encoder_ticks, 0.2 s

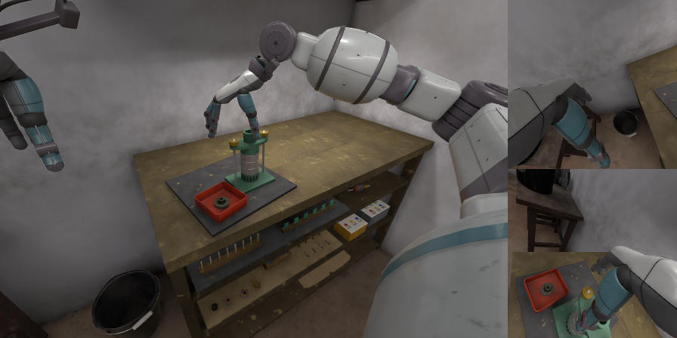R joints 3 91 50 109 100 -69 -5, 641 -500 205, 0 0 -100, 90 43 0, 111, tips 21 -7 153, 34 123 156, 9 126 155. L joints 142 20 -80 103 70 -96 81, 721 -109 283, 0 0 -100, -100 0 0, 119, tips 22 14 152, 30 -130 154, 6 -130 154. Torso joints 276. Camera 234 -71 447, 52 -67 -53, -79 -61 0
2087,3086,2618,3293,3186,1262,1996,111,21,-7,153,34,123,156,9,126,155,3659,2273,1135,3223,2850,950,2965,119,22,14,152,30,-130,154,6,-130,154,276

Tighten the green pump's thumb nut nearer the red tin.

2085,3082,2614,3297,3181,1268,1996,95,21,4,153,34,116,154,9,116,155,3659,2273,1135,3223,2850,950,2965,119,22,14,152,30,-130,154,6,-130,154,276
